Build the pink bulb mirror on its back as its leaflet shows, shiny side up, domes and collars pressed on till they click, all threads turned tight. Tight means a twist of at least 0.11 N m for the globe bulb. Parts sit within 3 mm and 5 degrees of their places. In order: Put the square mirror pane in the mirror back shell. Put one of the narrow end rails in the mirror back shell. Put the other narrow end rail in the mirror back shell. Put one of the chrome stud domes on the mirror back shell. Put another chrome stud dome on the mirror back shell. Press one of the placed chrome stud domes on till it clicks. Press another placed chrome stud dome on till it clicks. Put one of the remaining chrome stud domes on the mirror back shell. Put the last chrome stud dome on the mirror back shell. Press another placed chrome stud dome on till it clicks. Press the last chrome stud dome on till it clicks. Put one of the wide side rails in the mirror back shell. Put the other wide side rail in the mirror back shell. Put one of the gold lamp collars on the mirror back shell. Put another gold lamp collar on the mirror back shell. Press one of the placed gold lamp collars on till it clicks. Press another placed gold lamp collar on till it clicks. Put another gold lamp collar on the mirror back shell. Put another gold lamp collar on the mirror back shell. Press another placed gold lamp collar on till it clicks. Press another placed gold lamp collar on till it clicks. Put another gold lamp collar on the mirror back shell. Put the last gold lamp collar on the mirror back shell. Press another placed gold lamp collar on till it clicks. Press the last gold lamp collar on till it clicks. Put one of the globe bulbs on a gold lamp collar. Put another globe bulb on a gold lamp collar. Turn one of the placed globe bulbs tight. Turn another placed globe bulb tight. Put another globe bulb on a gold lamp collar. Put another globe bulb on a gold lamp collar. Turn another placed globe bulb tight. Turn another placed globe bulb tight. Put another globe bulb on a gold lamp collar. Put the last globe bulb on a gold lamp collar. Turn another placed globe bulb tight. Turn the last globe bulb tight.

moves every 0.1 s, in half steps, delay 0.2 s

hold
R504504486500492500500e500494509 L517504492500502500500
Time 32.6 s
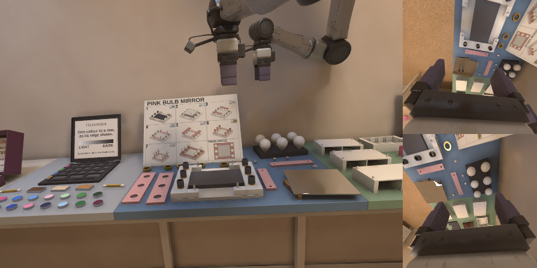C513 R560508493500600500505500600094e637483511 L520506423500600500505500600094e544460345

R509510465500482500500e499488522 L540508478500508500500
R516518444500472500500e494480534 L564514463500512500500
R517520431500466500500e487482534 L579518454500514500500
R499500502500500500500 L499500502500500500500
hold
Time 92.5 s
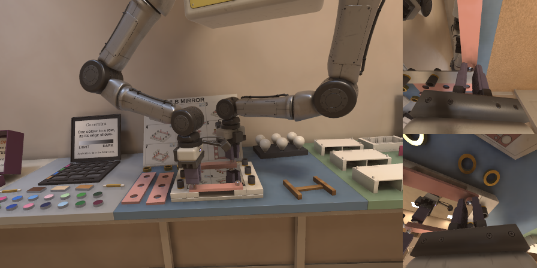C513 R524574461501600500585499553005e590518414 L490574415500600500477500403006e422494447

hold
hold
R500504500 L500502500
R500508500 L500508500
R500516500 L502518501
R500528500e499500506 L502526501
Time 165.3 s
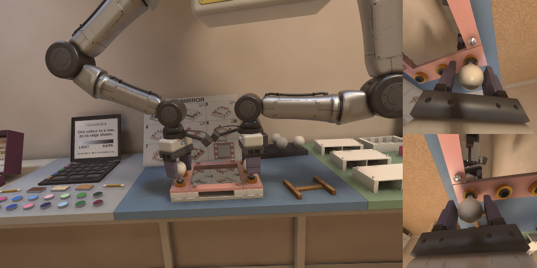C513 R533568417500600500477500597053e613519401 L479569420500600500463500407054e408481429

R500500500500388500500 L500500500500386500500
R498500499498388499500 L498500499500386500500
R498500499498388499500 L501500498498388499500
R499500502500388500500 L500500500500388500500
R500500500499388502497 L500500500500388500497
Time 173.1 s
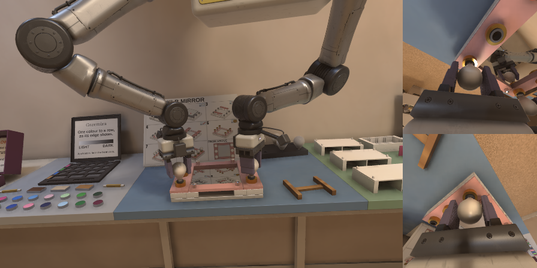C513 R533569418500600500447500415044e604507455 L479569420500600500591500540045e419477388

R498500499499512502497 L500500500500512500497
R498500499499552502497 L502500501500550500497
R498500499500592500497 L502500501502590501497
R498500499500610500497 L500500500502610501497e462510590
R498500499500614500497 L500500500500614500497
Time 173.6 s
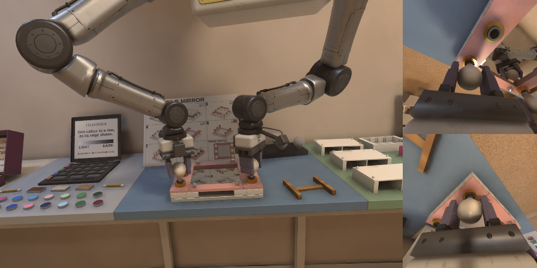C513 R533569418500600500428500430044e608511448 L479569420500600500599500517044e415478396

R500500500500614500497 L500500500500614500497
R500500500500614500497 L500500500500614500497
R500500500500614500497 L498500499500614500497
R500500500500614500497 L498500499500612500497
R500500500500614500497 L498500499502612501497
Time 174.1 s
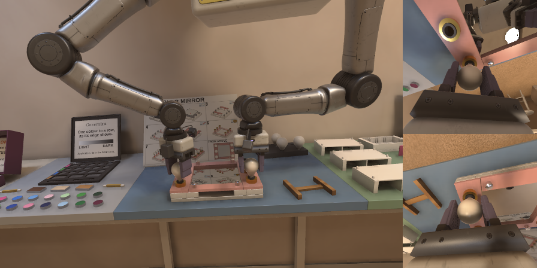C513 R533569417500600499404500526044e614518424 L479569420501600500564499423044e409480417

R502500501501614498497 L497500501502614501497
R502500501501614498497 L497500501502614501500
R502500501500612500497 L497500501502612501497
R503500499500612500500 L498500504502612501497
R503500499500614500497 L498500504502614501497
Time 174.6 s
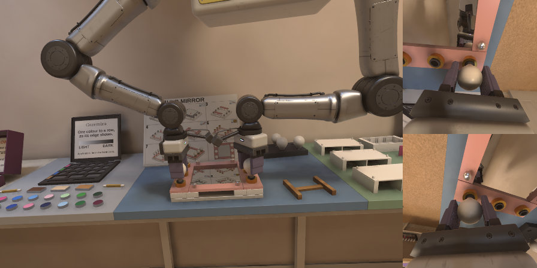C513 R533569418500600500475500597044e612519400 L479569420501600499466499406044e409482430

R503500499498614499500 L498500504503614499500
R503500499498612499497 L498500504503612499500
R503500499499612497500e458480422 L500500504503612499500
R501500498500614500497 L500500504501614498497
R501500498500614500500 L500500504501614498500e511506549
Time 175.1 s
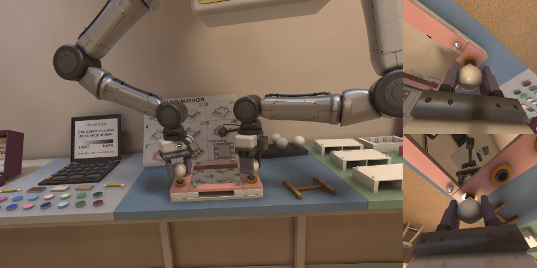C513 R533569418500600500570500571044e603515377 L479570420500600499402500482044e411484441

R501500498500614500497 L502500505501612498500
R501500498500612500497 L503500503501612498500
R501500498500612500497e435460443 L503500503501612498500
R501500498500614500497 L503500503501614498500
R501500498498604499510 L503500503500604500510
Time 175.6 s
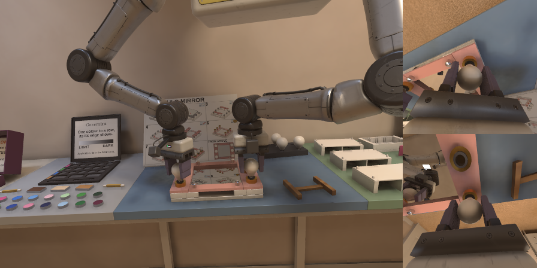C513 R533569418500600500597500475044e587506359 L479570420500600500434500576044e414485453

R501500498498562499500 L504500502500562500500
R501500498500522500500
L504500502499502497500
hold
L502500501500500500500
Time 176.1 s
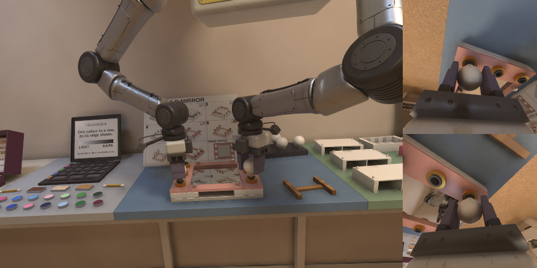C513 R533569418500600500566500425051e578500353 L479570420500600500488500599053e417486459

R497500501500488500500 L502500501500490500500
R498500499500448500500e539526521 L503500499500448500500
R500500500500408500500 L501500498500408500500
R502500501500390500500 L500500500500390500500
R499500502500388500500e570542559 L499500502500388500500
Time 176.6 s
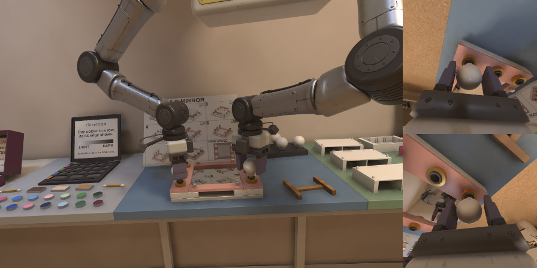C513 R533569417500600500583500444054e585505357 L479570420500600500464500593054e415486454

R499500502499388502500 L498500499500388500500
R502500501500386500500 L500500500500386500500
R500500500500386500500 L500500500498386499500
R500500500498388499500e550526579 L500500500498388499500
R499500502498388499500 L500500500499388502500
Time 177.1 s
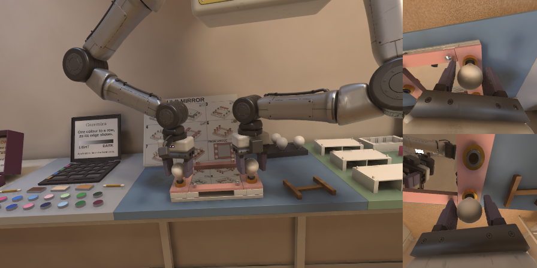C513 R533569417500600500590500543054e601514374 L479570420500600500401500516054e411484443

R500500500499388502500 L500500500499386502500
R501500498499388502500 L500500500500386500500
R500500500500386500500 L500498500500388500500
R499500502500386500500 L500500500500388500500e497496462
R499500502498388499500 L500500500500386500500
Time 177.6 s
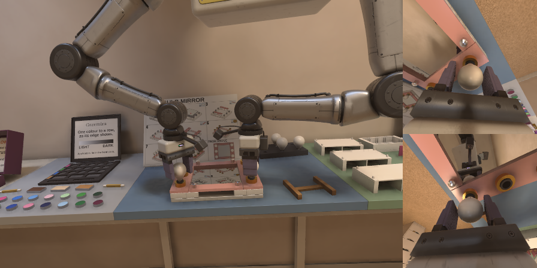C513 R533569417500600500509500600054e612519396 L479570420500600499436500423054e409482431

R500500500498388499500 L502500501500386500500
R498500499500388500500 L500500500500388500500
R500500500500388500500e500490598 L500500500500388500500
R499500502498388499500 L500500500500386500500
R499500502497388501500 L500500500499386502500
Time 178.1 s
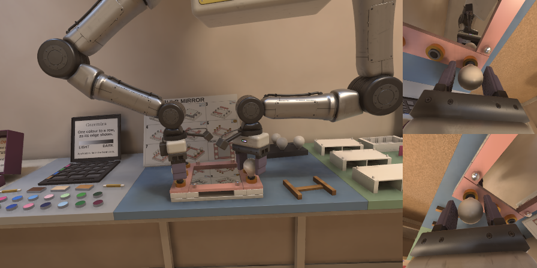C513 R533569417500600500419500558054e614518420 L479570420501600500534500406054e409480419

R498500499499388502497 L500500500499388502497
R500498500500386500500 L500500500500388500497
R498498499500386500500 L500500500500388500497e524490425
R498500499498388499497 L498500499500388500500
R500500500498398499500 L500500500500398500497
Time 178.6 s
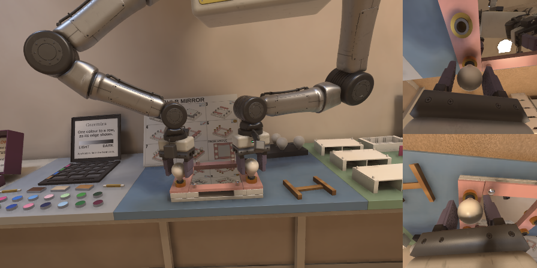C513 R533569418500600500409500459051e609512445 L479570420500600499598500482052e414478400

R500500500500438500497 L501500498500438500500
R500500500 L500500500502478501497
R500500500498498499497
L500500500500500500497
R498500499500502500497
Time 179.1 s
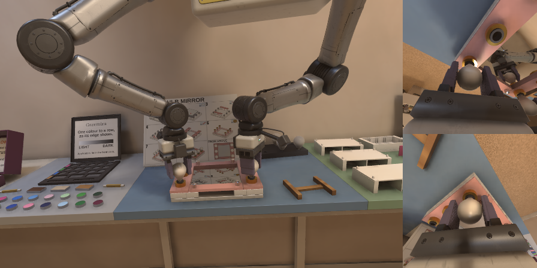C513 R533570418500600500447500415044e603507455 L479570420500600500591500540045e420477388

R498500499499502502497 L501500498500502500497
R498500499499500502497 L501500498500502500497
R498500499500500500497 L501500498500500500497
R498500499500500500497 L501500498500500500497
R498500499500510500497 L501500498500510500497
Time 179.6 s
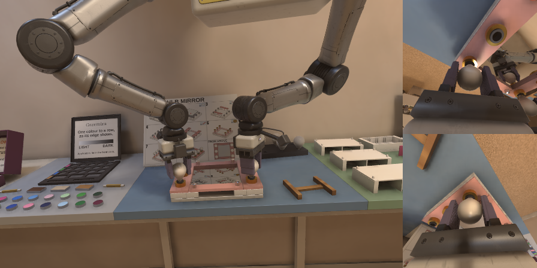C513 R533569418500600500447500415044e604507455 L479570420500600500592500540044e419477388

R498500499500550500497 L503500499500550500497e475506548
R498500499500590500497 L503500499500590500497
R498500499500610500500 L503500499500610500497
R498500499500614500500 L501500498500612500497
R500500500500614500497 L501500498500612500497
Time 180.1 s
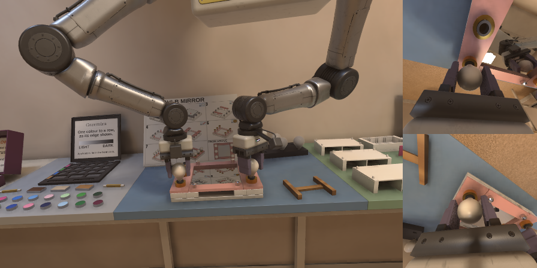C513 R533570417501600500411500454044e609512444 L479570420500600500599500486044e413479401

R500500500502612501497 L500500500500612500497
R500500500502612501497 L498500499500612500497
R500500500500612500497 L498500499500612500497
R500500500500612500500 L498500499500610500497
R502500501500610500497 L497500501500610500497
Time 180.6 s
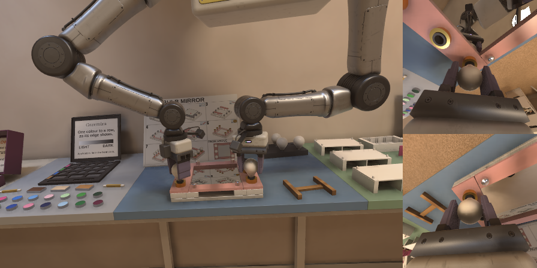C513 R533570417500600500415500553043e614518420 L479570420501600500539499408044e409481419

R502500501500610500497 L497500501502612501497
R502500501500612500497 L497500501502612501497
R503500499500612500497 L497500503502612501500
R503500499498612499497 L498498504502612501500
R503500499498610499497 L498498504502612501500
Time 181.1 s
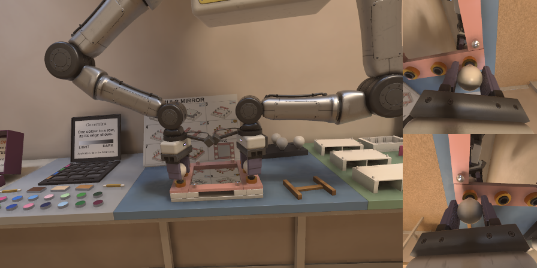C513 R532570418499600500502500600043e611519396 L479570420500600499442500419044e410482432

R503500499498610499500 L498498504501610498497
R503500499498612499497 L500498504501610498497e507504549
R501500498498612499497 L500498504503612499500
R501500498500612500497 L500498504503612499500
R501500498500610500497e447470433 L502498505501612498500
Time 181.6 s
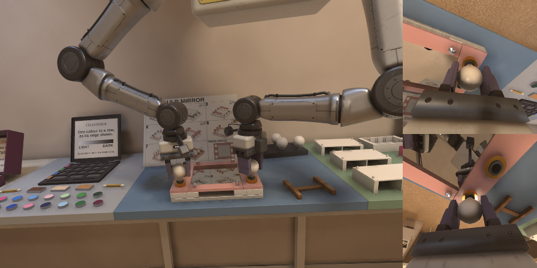C513 R533570418500600500587500550043e601514374 L479570420500600499400500508044e412484444

R501500498500612500500 L502498505501612498500
R500500500500612500500 L502498501500612500500
R501500503500614500500e431458448 L500500500500614500500
R501500503500606500512 L504500502501606498512
R502500501501574498500 L504500502500574500500
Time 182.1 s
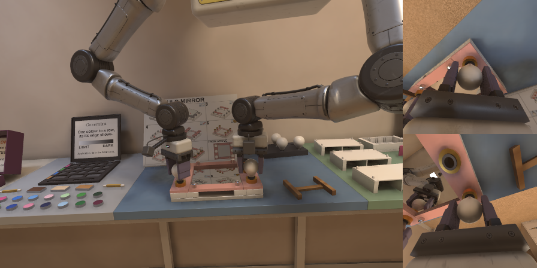C513 R533570417500600499589500453044e585505358 L479570420500600500454500589045e415486455

R502500501501538498500 L502500501500538500500
R502500501500514500500
L502500501500504500500
L500500500500502500500
hold
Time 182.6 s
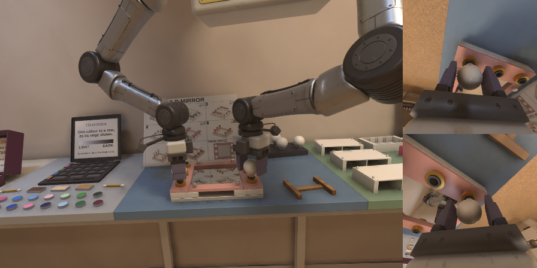C513 R533570418500600499567499426057e578500354 L479570420500600500487500599057e417486459

hold
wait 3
R498498499
hold
hold
R499496502 L500498500
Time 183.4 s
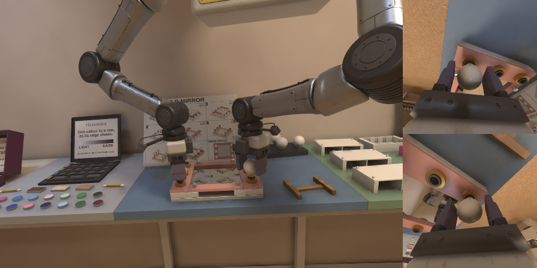C513 R533570417500600499567500426057e578500354 L479570420500600500488500599057e417486459

R499474502 L500486500
R503452503500498500503 L500472500
R519452521500478500500e521512507 L500464500
R537466545500454500500 L503458503500496500503
R554486565500440500500 L517450516500476500500
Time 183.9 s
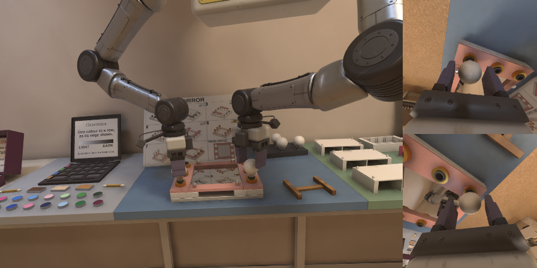C513 R534562419500600499571500430058e579500353 L479565420500600500488500599057e416484459

R558498572500434500500 L529448528500452500500
R562504573500432500500 L542466543500434500500
R561506575500432500500e578544585 L555488555500426500500
R562506573500434500500e581538588 L562500558500424500500
R562506573500434500500 L561506560500424500500
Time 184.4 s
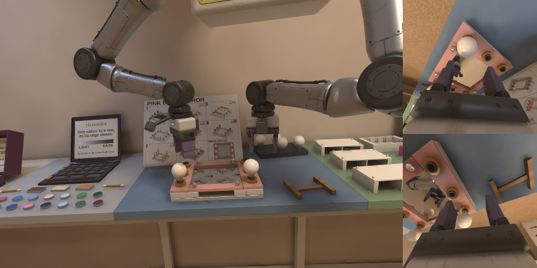C513 R549561437500600500598500482060e597513371 L487555429500600500446500584060e415484459

R560506572500434500500 L559506559500424500500
R559506574500434500500 L561506560500424500500
R560506572500434500500 L563506561500424500500
R562506573500432500500 L561506560500424500500
R560506572500432500500 L559506559500424500500
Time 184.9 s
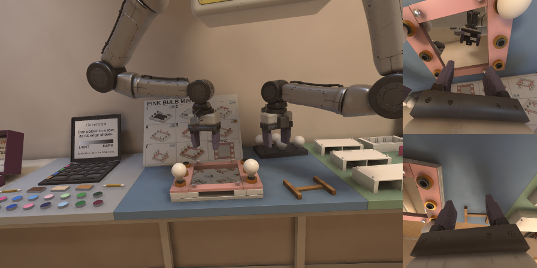C513 R565562457500600500591500542060e617518394 L504557445500600500404500529060e425494459

R560506572500434500500 L561506560500424500500
R560506572500434500500 L561506560500424500500
R562504573500434500500 L561506560500424500500
R559504574499434502500 L560506562500424500500
R560506572499432502500 L561504560500424500500
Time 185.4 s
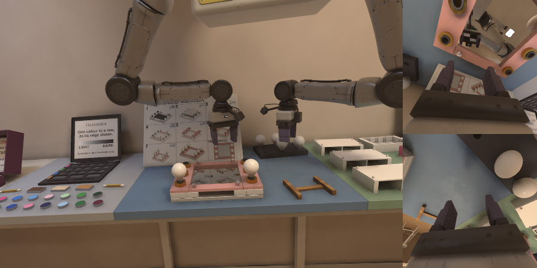C513 R581564476501600500549500587060e635513415 L520558461500600499409500459060e439505457

R559506570500434500500 L559506559500424500500
R556504566500438500500 L559506559502426501500
R544502554500450500500 L559506559502426501500
R531502540502464501500 L561504560500424500500
R516502518502482501500 L561506560500424500500
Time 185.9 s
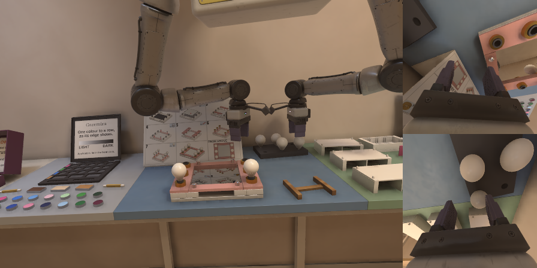C513 R596565494500600499495501600060e646504432 L536560477500600500456500410060e458514453

R505500504500494500500 L561506560502424501500
L561504560502424501500
L558504561500424500500
L553508563500424500500
L543510565500424500500
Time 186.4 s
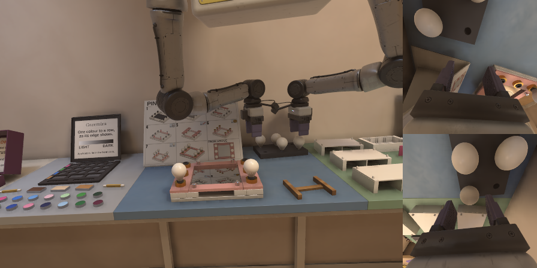C513 R598565496500600500487500599060e647503433 L553561493500600499525499403060e482518452

L534512567502426501500
L524514570503430499500
L514512558503442499500
L505510544502458501500
L501506522500478500500
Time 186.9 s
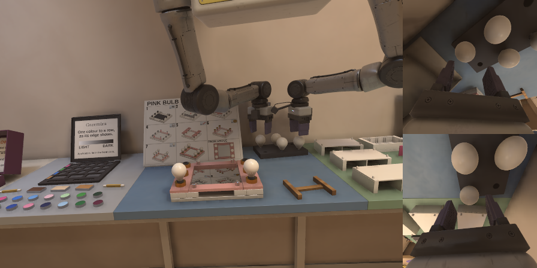C513 R598565496500600500487500599060e647503433 L561565510500600499579499438060e501516455

hold
hold
hold
R500528500 L500526500502500501500
R498554499500500500497 L502552501502500501497
R497558497 L500558500
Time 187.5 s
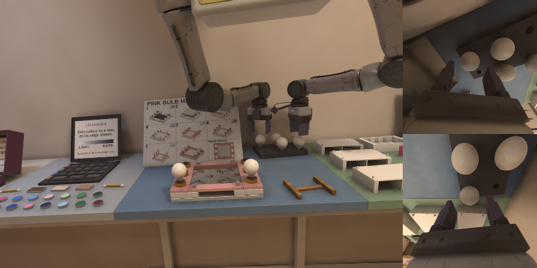C513 R598566496500600500487500599060e647503433 L561566513501600500584499446060e503516456

R499546497 L500544500
R502526501 L500524500500500500497
L500508500
R500500500500500500497 L500500500500500500497
hold
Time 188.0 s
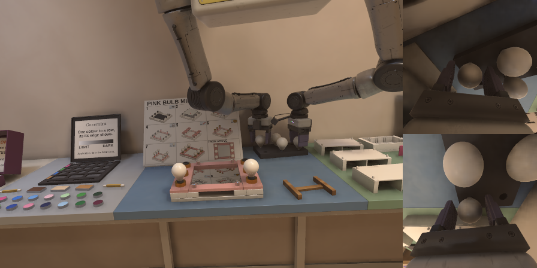C513 R598577496500600500487500599057e643505433 L561577512500600500584500446057e504515456

R500500500500500500497 L500500500500500500497
hold
R500500500500500500497 L500500500500500500497
L500500500
R500500500500500500497 L500500500500500500497
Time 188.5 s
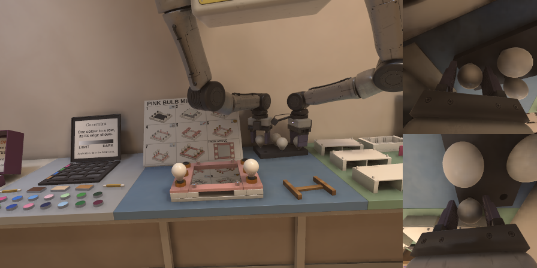C513 R598577496500600500487500599048e643505433 L562577513500600500584500446048e504515456

L500500500
R500498500500500500497 L500500500500500500497
hold
R500500500500500500497 L500500500500500500497
R500500500500500500497 L500500500500500500497
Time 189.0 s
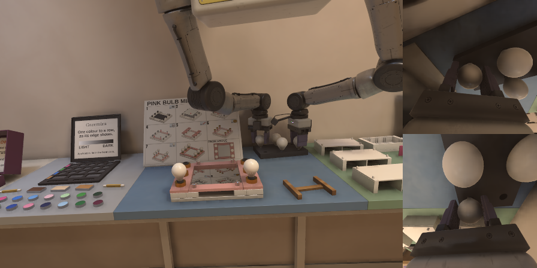C513 R598577496500600500487500599044e643505433 L562577513500600500584500446044e504515456

R500500500500500500497 L500500500500500500497
R500500500500500500497 L500500500500500500497
R500500500500500500497 L500500500500500500497
R500500500500500500497 L500486500500500500497
R500500500500500500497 L500462500500500500497
R500500500500500500497 L494442489500496500497
R500500500500500500497 L484436467500488500497
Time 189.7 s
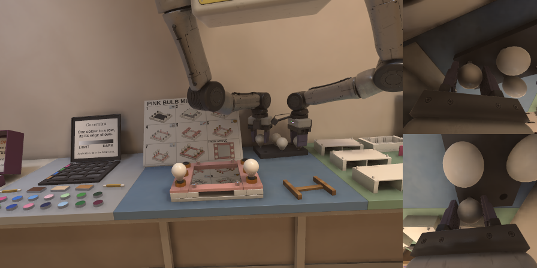C513 R598577496500600500487500599043e643505433 L562573513500600500584500446044e503516456

R500500500500500500497 L472450440500482500497
R500500500500500500497 L462472418500478500497
R500500500500500500497 L456488406500474500497
R501500498500500500497 L453496403499474502500
R501500498500500500497 L451500404499474502500
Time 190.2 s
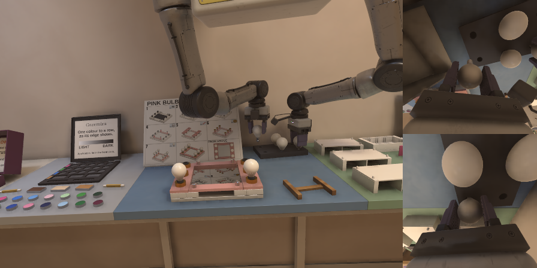C513 R598577496500600500487500599043e643505433 L554562496500600501592500461044e495520439

R500500500500500500497 L446500409500474500500
R497500501500500500497 L437498415500474500500
R500500500500500500497 L426498424500474500497
R500500500500500500497 L418498433500474500497
R500500500500500500497 L412500442500474500497
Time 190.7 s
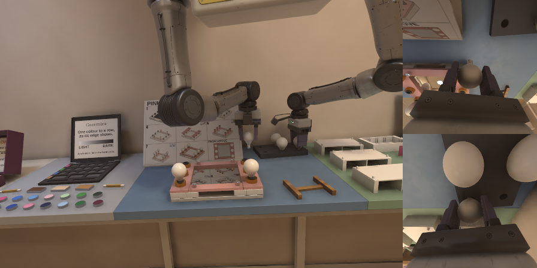C513 R598577496500600500487500599043e643505433 L538562473500600501599500484044e482518413

R499500502500500500497 L410498445499474502497
R499500502500500500497 L410498447499474502497
R500500500500500500497 L410498447500476500500
R501500498500500500497 L407498448500476500497
R500500500500500500497 L407498448500474500497e439446436
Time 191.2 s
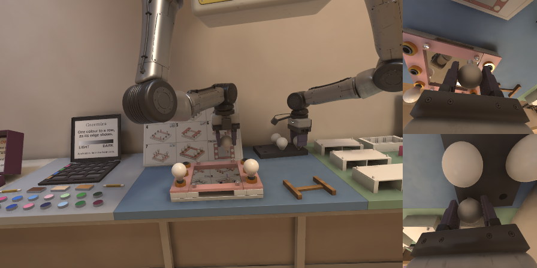C513 R598577496500600499487501599043e643505433 L514561458500600501600500508044e466509392

R500500500501500498497 L410498447500474500500
R500500500501500498497 L410498447500476500500
R500500500500500500497 L410498447500476500500
R500500500500500500497 L418498453500478500500
R500500500500500500497 L432498461500482500500
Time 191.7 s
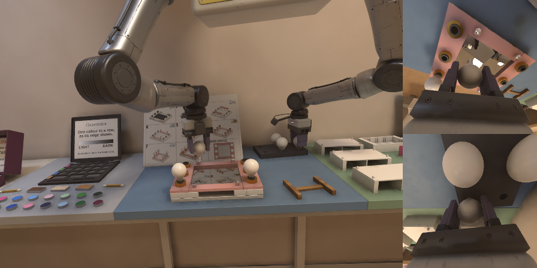C513 R598577496500600500487500599043e643505433 L490561444500600501595500531044e451493375

R500500500500500500497 L454504475500488500497
R502500501500500500497 L481516489500494500497
L496518498499498502497
L502510501499500502497
R500500500500500500497 L500502500500500500497
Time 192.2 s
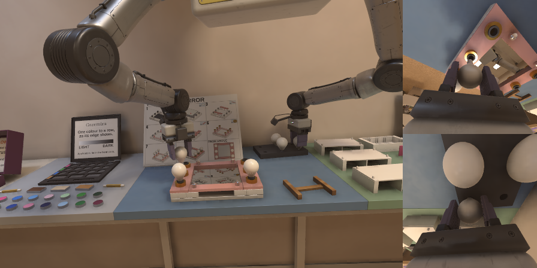C513 R598577496500600500487500599043e643505433 L479563439500600500592500540044e447485370

R498500499500500500497 L500500500500500500497
R500500500500500500497 L500500500500500500497
L502500501500500500497
R500500500500500500497 L500500500500500500497
L500500500500500500497
L500500500500500500497
R500500500500500500497 L500500500500500500497
R500494500500500500497 L500500500500500500497
R500472500500500500497 L501502503500500500497
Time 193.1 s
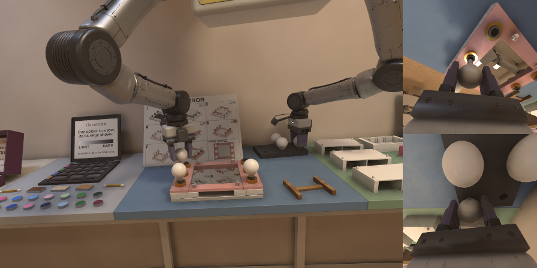C513 R598577496500600500487500599043e643505433 L479563439500600500592500540044e447486370

R497452497500496500497 L503504503500500500497
R481450483500476500497 L505504502
R461458465500452500500 L502504501
R446474450500438500500 L498506499500500500497
R440486443500432500500 L498506499500500500497
